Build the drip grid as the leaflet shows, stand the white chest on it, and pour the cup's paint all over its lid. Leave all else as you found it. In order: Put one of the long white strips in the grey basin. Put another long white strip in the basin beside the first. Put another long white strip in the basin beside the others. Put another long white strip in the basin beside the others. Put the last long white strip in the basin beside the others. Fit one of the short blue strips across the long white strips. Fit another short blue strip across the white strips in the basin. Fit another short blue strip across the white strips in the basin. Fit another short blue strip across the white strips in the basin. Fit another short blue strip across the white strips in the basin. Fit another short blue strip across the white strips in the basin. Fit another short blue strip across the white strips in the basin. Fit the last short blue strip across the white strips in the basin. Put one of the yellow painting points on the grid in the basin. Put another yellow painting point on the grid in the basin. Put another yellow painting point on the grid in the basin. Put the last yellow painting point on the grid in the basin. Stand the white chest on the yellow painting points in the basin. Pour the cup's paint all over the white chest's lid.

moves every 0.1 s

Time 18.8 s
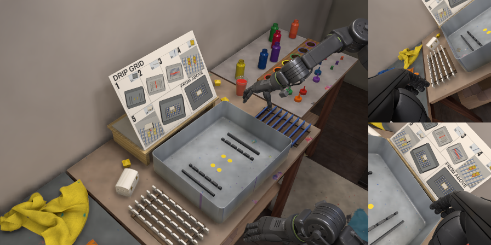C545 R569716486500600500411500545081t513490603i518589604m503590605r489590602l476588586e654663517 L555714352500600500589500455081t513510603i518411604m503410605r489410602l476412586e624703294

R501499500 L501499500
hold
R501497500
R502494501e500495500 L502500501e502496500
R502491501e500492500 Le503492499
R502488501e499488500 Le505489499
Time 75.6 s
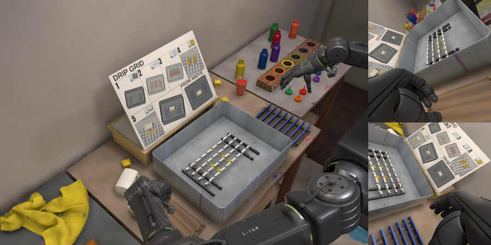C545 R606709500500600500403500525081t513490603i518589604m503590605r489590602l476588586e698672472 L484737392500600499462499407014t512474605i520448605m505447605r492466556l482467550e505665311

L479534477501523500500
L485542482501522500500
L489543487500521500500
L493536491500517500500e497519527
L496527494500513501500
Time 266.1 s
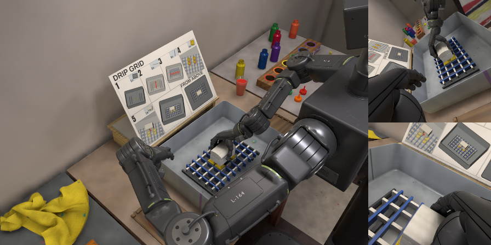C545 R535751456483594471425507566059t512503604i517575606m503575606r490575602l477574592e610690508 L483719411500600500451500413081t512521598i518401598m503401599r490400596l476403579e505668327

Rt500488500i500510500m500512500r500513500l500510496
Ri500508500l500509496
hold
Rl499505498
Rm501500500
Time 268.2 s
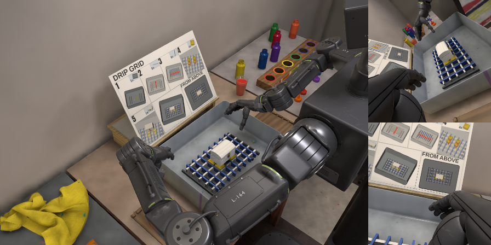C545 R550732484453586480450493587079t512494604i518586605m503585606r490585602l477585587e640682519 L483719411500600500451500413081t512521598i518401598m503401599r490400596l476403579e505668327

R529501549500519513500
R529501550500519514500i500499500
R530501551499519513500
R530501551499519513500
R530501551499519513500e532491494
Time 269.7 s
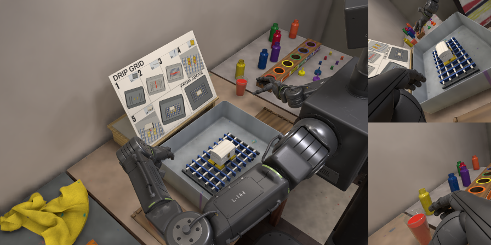C545 R581742545418546534534492594078t512494604i518584605m503585606r490585602l477585587e676695501 L483719411500600500451500413081t512521598i518401598m503401599r490400596l476403579e505668327

R503525533500519512500e478558456
R490521525500517510500e466550466
R484516517500514508500e463539475
R486509509499509505500e471525484
R491503504499505503500
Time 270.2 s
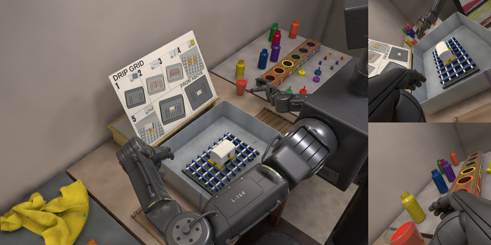C545 R579750557422535552555499583078t512494604i518584605m503585606r490585602l477585587e666714487 L483719411500600500451500413081t512521598i518401598m503401599r490400596l476403579e505668327

hold
R500499500
hold
hold
R494502504t500502501i500499500r500498500l500499501e491506497
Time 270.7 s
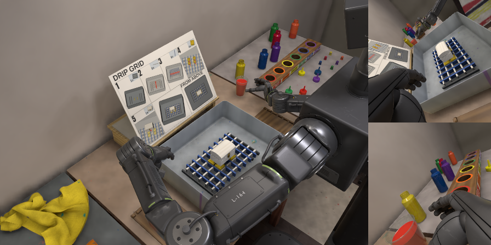C545 R578751557422534553556500583078t512494604i518584605m503585606r490585602l477585587e664716486 L483719411500600500451500413081t512521598i518401598m503401599r490400596l476403579e505668327

R489504508t500507502i500497501m500499500r500494500l500496502e482511493
R484507511t500505500i500496500m500496500r500496500e474514490
R483508512t500502500i500496500r500496500l500497501e472513490
R483507511t500499499m500496500e471512490
R484507510t500499499i500500499m500500499e471511491
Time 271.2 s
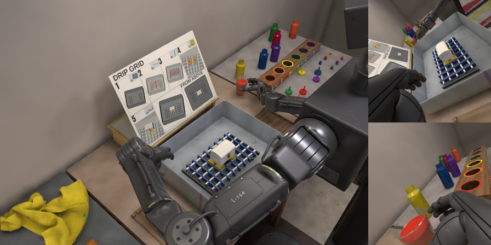C545 R571754562422534553556500583069t513498605i518579606m504581605r490580602l477578591e655720483 L483719411500600500451500413081t512521598i518401598m503401599r490400596l476403579e505668327

R485506510t500503500i500499500m500499500e472509491
R487506509t500500499i500499500m500498500e474507492
R492504506t500501500m500498500e481505494
Rt500506500i500496500m500497500e490502497
R500500500t500501500i500500499m500499500
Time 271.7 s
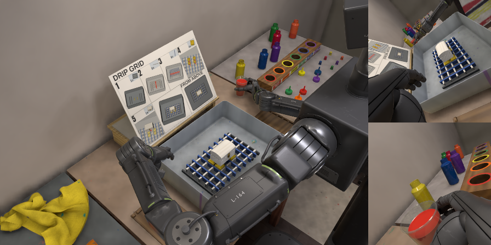C545 R567756565422534553556500583063t513502605i518577606m504578605r490579602l477578591e645723480 L483719410500600500451500413081t512521598i518401598m503401599r490400596l476403579e505668327

Rt500502500i500499500m500497500r500498500l499497501
Rt500504500i500495500m500495500r500496500l499495501
Rt500504500r500496500l500495501
Rt500504500m500495500r500496500l500497500
Rt500504500i500495500m500495500r500496500l499500499
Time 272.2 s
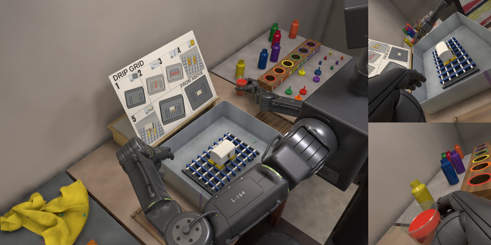C545 R567755565422534553556500583054t513506605i518572605m504573605r490575602l478569593e645723479 L483719410500600500451500413081t512521598i518401598m503401599r490400596l476403579e505668327

Rt500504500i500495500m500495500r500495500l499502499
Rt500504500i500495500m500495500r500495500l499503498
Rt500504500i500495500m500495500r500495500l499503498
Rt500504500i500495500m500495500r500495500l499505498
Rt500499500i500499500m499500500r500495500l499508498
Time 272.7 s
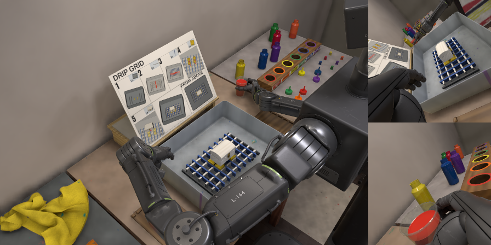C545 R567755565422534553556500583044t513509605i518566606m504566605r490567602l478569593e645723480 L483719410500600500451500413081t512521598i518401598m503401599r490400596l476403579e505668327

Rt500505500i500499500m500500499r500494500l499507498
Rt500510499i500497499m500499499
Rt501513498i500494499m500497499
Rl500499500
Rt500512499i500493500m500495500r500497499
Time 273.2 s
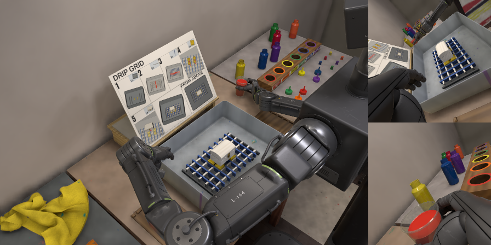C545 R567755565422534553556500583041t514512604i518565605m503566605r490565603l477574592e645723480 L483719410500600500451500413081t512521598i518401598m503401599r490400596l476403579e505668327

Ri500493499
Rt499511499
Rt499512498
R501499500m500498499
R501493500e499502497
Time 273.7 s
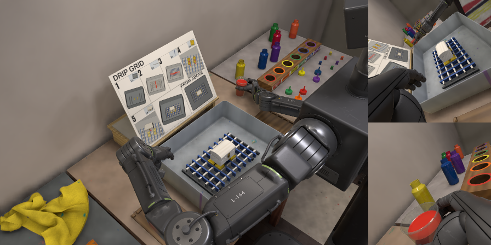C545 R567755565422534553556500583040t513511604i518564605m503565605r490564602l477574592e645723480 L483719410500600500451500413081t512521598i518401598m503401599r490400596l476403579e505668327

R502486500e499504492
R503476498e502505488
R505468496500498500500e508503490
R508458493501497500500e518499498
R510451490501496500500e527494505
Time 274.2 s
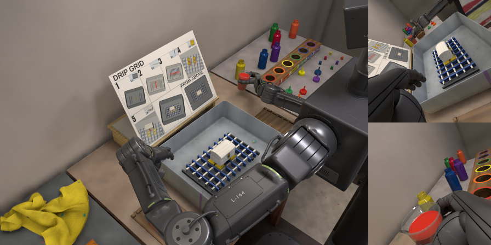C545 R568745564422535552555500583040t512512604i518564605m503565605r489564602l477574592e648724476 L483719410500600500451500413081t512521598i518401598m503401599r490400596l476403579e505668327

R508445483501495501500e529492509
R503445477500493501500e528490510
R498456475500488501500e527488512
R493469476500483500500e527484516
R490481476500479500500e527482518
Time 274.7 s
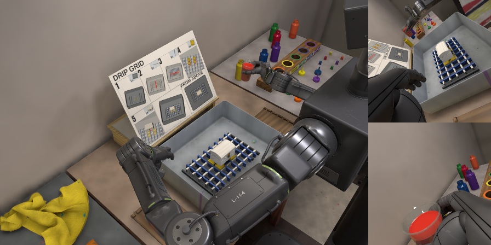C545 R568725554414535539541500591040t512512604i518564605m503565605r489564602l477574592e660720480 L483719410500600500451500413081t512521598i518401598m503401599r490400596l476403579e505668327

R486487474500477500500e524481519
R483491472500476500500e520481519
R481493470500476501500e515481519
R480494468500477501500e512480520
R480494467500477501500
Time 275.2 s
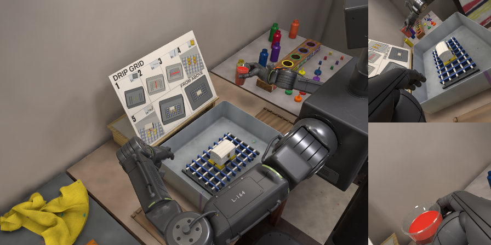C545 R560721542407534511512500599040t512512604i518564605m503565605r489564602l477574592e669712488 L483719411500600500451500413081t512521598i518401598m503401599r490400596l476403579e505668327

R481495467500477500500
R482496467500476500500
R484496468500476500500
R485497468500476500500
R487497469500477500500
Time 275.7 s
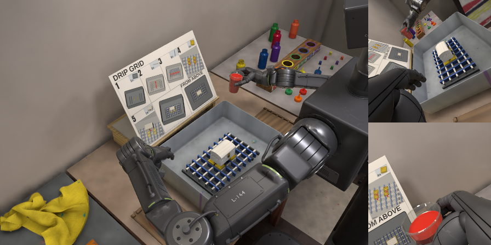C545 R551719526409534476474500597040t512512604i518564605m503565605r489564602l477574592e670704497 L483719411500600500451500413081t512521598i518401598m503401599r490400596l476403579e505668327

R488498469500477500500
R490499469500477500500
R490500468500476500500
R491500468500476500500
R490500468500477500500
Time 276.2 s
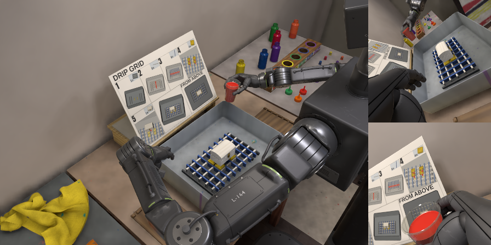C545 R546719510423534447443500582040t512512604i518564605m503565605r489564602l477574592e667692508 L483719411500600500451500413081t512521598i518401598m503401599r490400596l476403579e505668327

R491500469500477500500
R491501470500477500500
R491502471500477500500
R491505471501477499500
R488508464504478500500
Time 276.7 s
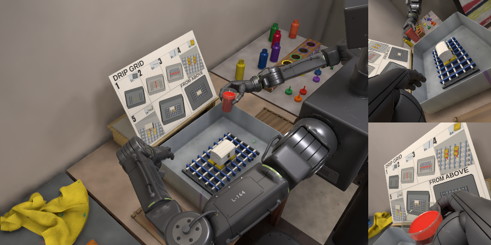C545 R542720498442533426421499562040t512512604i518564605m503565605r489564602l477574592e655679518 L483719411500600500451500413081t512521598i518401598m503401599r490400596l476403579e505668327

R486512456508479501500
R485515451510480503500
R485517452511481503500
R487516457510483503500
R488514464509486503500
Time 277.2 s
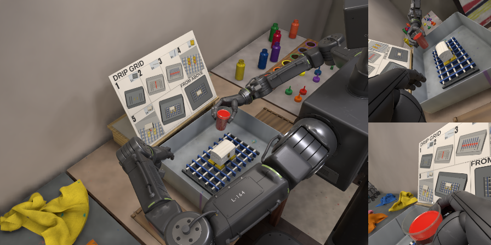C545 R536728477465543417406490533040t512512604i518564605m503565605r489564602l477574592e639679520 L483719410500600500451500413081t512521598i518401598m503401599r490400596l476403579e505668327

R491511472507489502500
R494509479505492502500
R497505487503495501500
R500502494
hold
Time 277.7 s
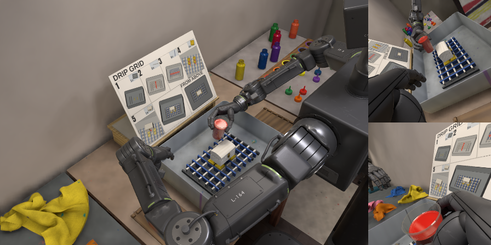C545 R534731470473548416404486524040t512512604i518564605m503565605r489564602l477574592e631681519 L483719410500600500451500413081t512521598i518401598m503401599r490400596l476403579e505668327

hold
R501501500505500501500
R500503500510501502500
R499505500514501503500
R499506500515501504500
R500506500516501506500t501513499m500496500r500499500
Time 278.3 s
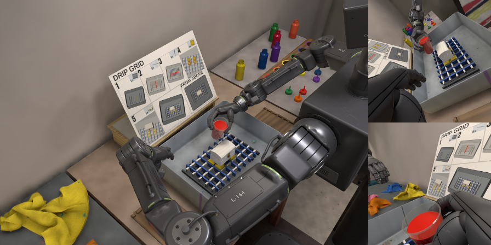C545 R533733470471558424404481522040t512512604i518564605m503565605r489564602l477574592e631681519 L483719410500600500451500413081t512521598i518401598m503401599r490400596l476403579e505668327

R500506501517500508500
R501506501518500510500
R501506502518500510500
R502506501517500510500
R502505501515500508500
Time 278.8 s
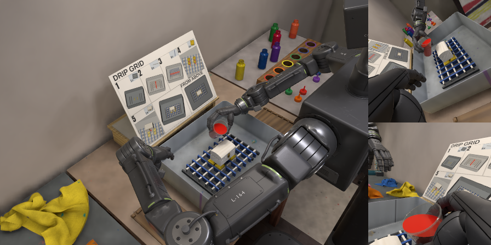C545 R532736471462571441408464515040t513512605i518564605m503565605r489564602l477574592e635686517 L483719410500600500451500413081t512521598i518401598m503401599r490400596l476403579e505668327

R505504503512500507500
R508502507509500505500
R511501509508500504500
R512499508507500504500 L502499500
R511498502507500504500
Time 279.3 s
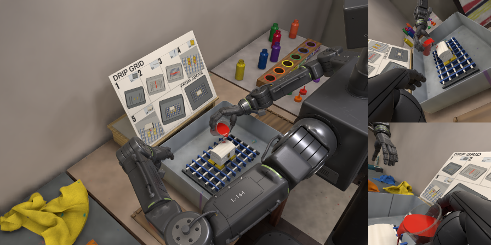C545 R535738474456576452411455509040t513512605i518564605m503565605r489564602l477574592e641689515 L483719410500600500451500413081t512521598i518401598m503401599r490400596l476403579e505668327

R507498495506500504500
R501497490506500504500
R495498488506500504500
R491497488506500504500
R490498487506500503500
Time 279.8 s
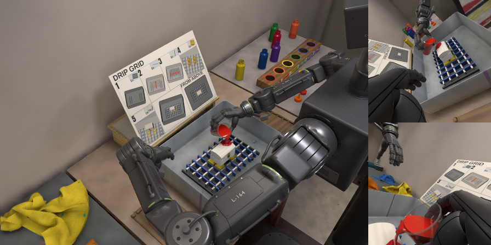C545 R534737471452578459414449504040t513512605i518564605m503565605r489564602l477574592e642693513 L483719410500600500451500413081t512521598i518401598m503401599r490400596l476403579e505668327

R490498487506500503500
R490499486506500503500e486505497
R490499487505500503500
R490499487505500503500
R490499487505500503500
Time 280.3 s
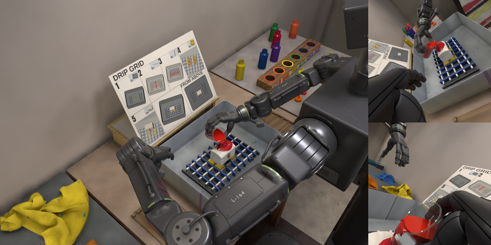C545 R529737466449579466416445500040t513512605i518564605m503565605r489564602l477574592e636695512 L483719410500600500451500413081t512521598i518401598m503401599r490400596l476403579e505668327

R490499487505500503500
R490499488505500503500
R490500491505500503500
R490500498505500503500
R491500505505500503500
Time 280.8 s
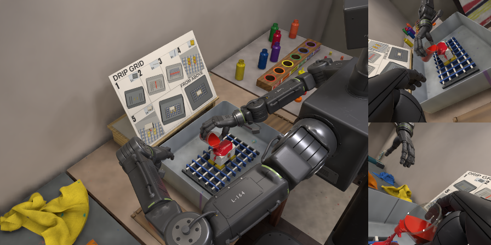C545 R524737462446579472418442496040t513512605i518564605m503565605r489564602l477574592e631698509 L483719410500600500451500413081t512521598i518401598m503401599r490400596l476403579e505668327

R495500509505500502500
R500501511504500502500
R506500512504501502500
R511500512504501503500
R513499512504500503500
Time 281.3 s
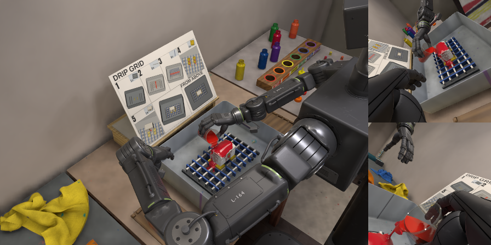C545 R524738466443579477420440492040t513512605i518564605m503565605r489564602l477574592e633699509 L483719410500600500451500413081t512521598i518401598m503401599r490400596l476403579e505668327

R514499511504500502500
R513498512504500502500
R513498511504500502500
R513499512503500502500
R514498512503500502500
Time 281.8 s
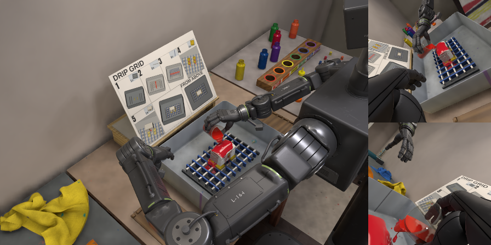C545 R529737471441578482422438488040t513512605i518564605m503565605r489564602l477574592e640699510 L483719410500600500451500413081t512521598i518401598m503401599r490400596l476403579e505668327

R514499512503500502500
R514498511504500502500
R514498510
R513498507503500502500
R513498502503500502500
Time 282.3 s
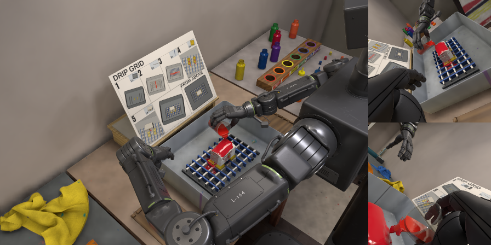C545 R534737476439578485424437486040t513512605i518564605m503565605r489564602l477574592e647698510 L483719410500600500451500413081t512521598i518401598m503401599r490400596l476403579e505668327

R514498495503500502500
R514497491503500502500
R514497487503500502500
R511497487503500502500
R508498487503500501500e502500500
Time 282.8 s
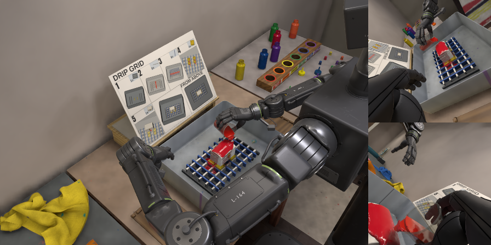C545 R539736473437577489425436483040t513512605i518564605m503565605r489564602l477574592e652699508 L483719410500600500451500413081t512521598i518401598m503401599r490400596l476403579e505668327

R502498487503500501500e495500501
R496499487503499501500e490502501
R491498487503499502500e486504499
R490498487503500502500
R490498486503500502500
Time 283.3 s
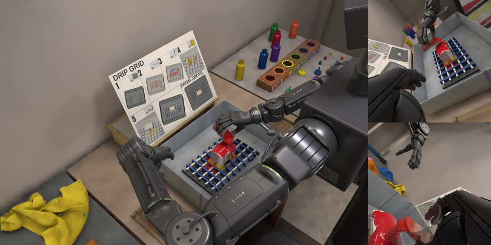C545 R538736468435576492426435480040t513512605i518564605m503565605r489564602l477574592e648700508 L483719411500600500451500413081t512521598i518401598m503401599r490400596l476403579e505668327

R490499486503500502500
R490499487503500502500
R490499487503500502500
R490499487503500502500
R490499487503500502500
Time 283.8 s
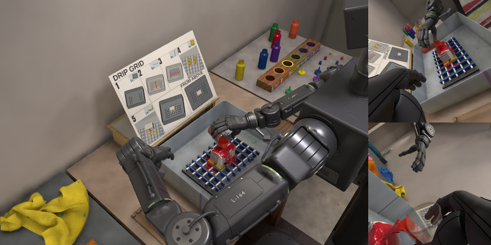C545 R532735462433574495428434477040t513512605i518564605m503565605r489564602l477574592e642704506 L483719410500600500451500413081t512521598i518401598m503401599r490400596l476403579e505668327

R490499487504500502500
R490498488504500502500
R490498493504500502500
R490498499503500502500
R490498505503500502500
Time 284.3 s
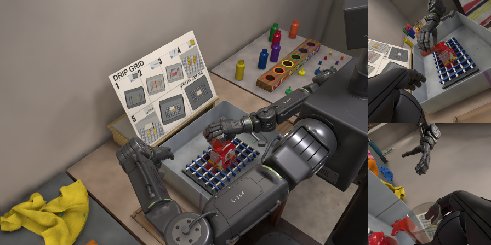C545 R527735458431573499430434473040t513512605i518564605m503565605r489564602l477574592e637706504 L483719410500600500451500413081t512521598i518401598m503401599r490400596l476403579e505668327

R491498509504500502500e492497502
R494498511504500502500e496496503
R499498511504500502500e501497503
R506498511504500503500e508498502
R511499511505500503500e513499502
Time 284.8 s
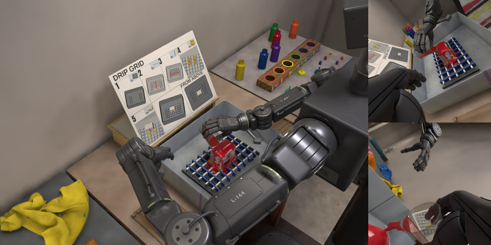C545 R525734462429571503432433469040t513512605i518564605m503565605r489564602l477574592e636705505 L483719410500600500451500413081t512521598i518401598m503401599r490400596l476403579e505668327

R514498511506500503500
R514498510506500503500
R514498510507500504500
R514498510508500504500
R514497509510500506500
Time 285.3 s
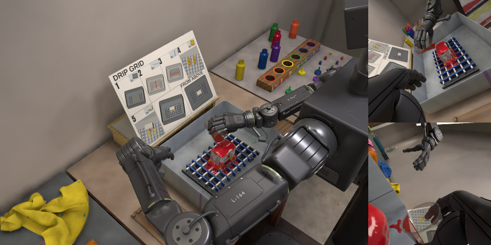C545 R530734466426567509435433464040t513512605i518564605m503565605r489564602l477574592e643705505 L483719410500600500451500413081t512521598i518401598m503401599r490400596l476403579e505668327

R513496507512500507500
R512497505513500507500
R510497503512500506500
R507498502509500505500
R505499501507500504500
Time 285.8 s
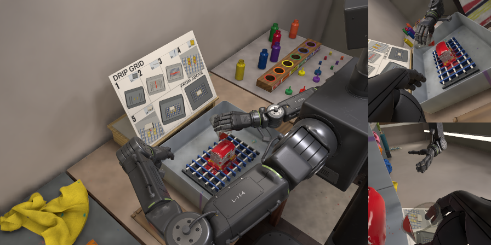C545 R534732469420557520441435451040t513512605i518564605m503565605r489564602l477574592e650706502 L483719410500600500451500413081t512521598i518401598m503401599r490400596l476403579e505668327

R503499500
hold
hold
hold
hold
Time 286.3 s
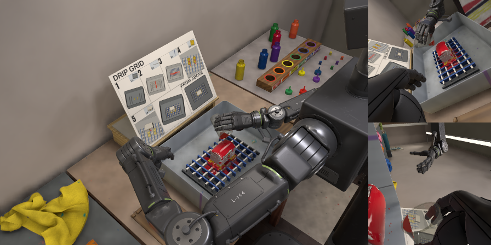C545 R535732470419555522442436449040t513512605i518564605m503565605r489564602l477574592e651707502 L483719410500600500451500413081t512521598i518401598m503401599r490400596l476403579e505668327

hold
hold
hold
hold
R502498501496501499500
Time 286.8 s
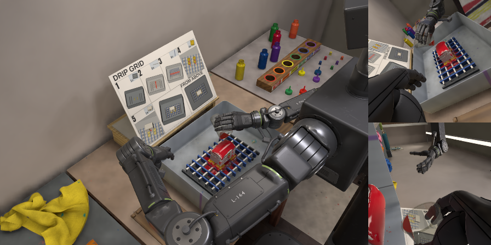C545 R535732469419555522442436449040t513512605i518564605m503565605r489564602l477574592e651707502 L483719410500600500451500413081t512521598i518401598m503401599r490400596l476403579e505668327

R502497502492501497500
R501495504486501494500
R501493505483502492500
R501492505480502490500
R502492505479502490500
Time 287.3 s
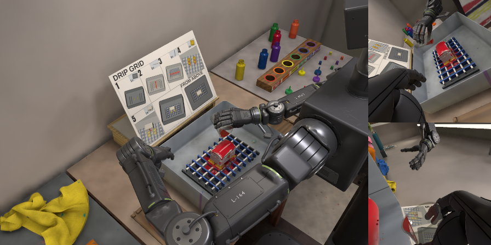C545 R535731471424563514437433461040t513512605i518564605m503565605r489564602l477574592e649703505 L483719410500600500451500413081t512521598i518401598m503401599r490400596l476403579e505668327

R501492506479502490500
R501493506479502490500
R501492506479502490500e493479515
R502493506479502490500
R502493508479502490500
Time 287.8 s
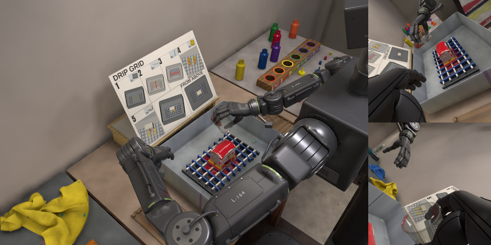C545 R535728473435576492425435487040t513512605i518564605m503565605r489564602l477574592e647695512 L483719410500600500451500413081t512521598i518401598m503401599r490400596l476403579e505668327

R502493509479502490500
R502493510478502490500
R503493511478502490500
R503494511478502491500
R504494512478503492500
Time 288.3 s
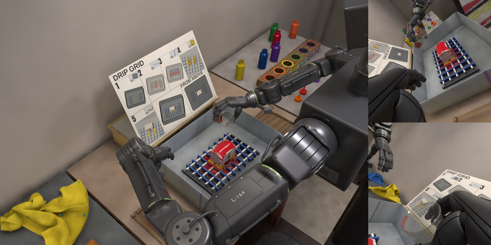C545 R536725476446578468416446509040t513512605i518564605m503565605r489564602l477574592e647687516 L483719410500600500451500413081t512521598i518401598m503401599r490400596l476403579e505668327

R504495513478504493500
R504495514478505494500
R505495516478505495500
R505495516478506495500
R505496517478506495500
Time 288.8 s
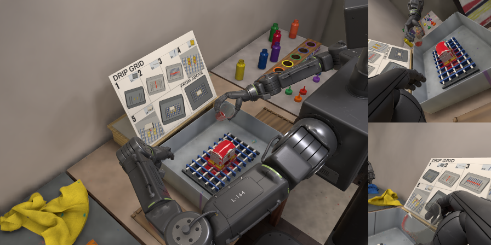C545 R538723481450569447413460530040t513512605i518564605m503565605r489564602l477574592e649683518 L483719410500600500451500413081t512521598i518401598m503401599r490400596l476403579e505668327

R505496518478506495500
R506496519478505495500
R506496519478505495500
R507497520478505495500
R507498521478506495500
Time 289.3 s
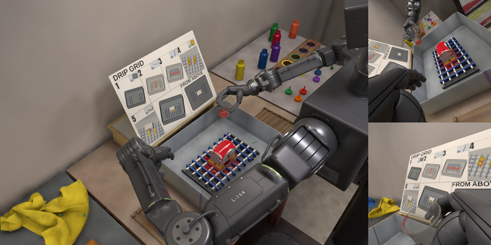C545 R540721489450552431414480547040t513512605i518564605m503565605r489564602l477574592e651679519 L483719411500600500451500413081t512521598i518401598m503401599r490400596l476403579e505668327

R507498522478506495500
R507497522478506495500
R509497524484511497500
R510497525491516499500
R512498527496521500500
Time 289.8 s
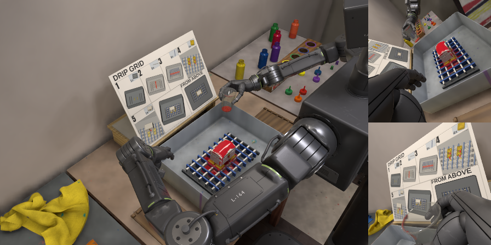C545 R542720499442535426421499562040t513512605i518564605m503565605r489564602l477574592e655677519 L483719411500600500451500413081t512521598i518401598m503401599r490400596l476403579e505668327

R513498529499523500500
R513499531500524500500
R513499533500524500500
R513500535500524500500e520541467
R513500535500525500500e515538468
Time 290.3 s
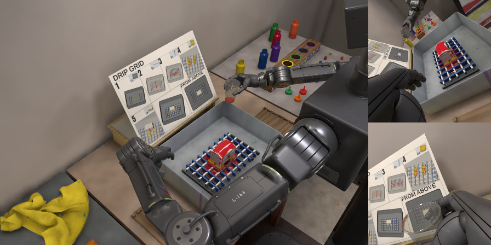C545 R547719513421534449446500584040t513512605i518564605m503565605r489564602l477574592e667693507 L483719411500600500451500413081t512521598i518401598m503401599r490400596l476403579e505668327

R514501535501525501500
R514501533501525501500
R515501533500525501500
R516502532500525500500
R518502533500525500500
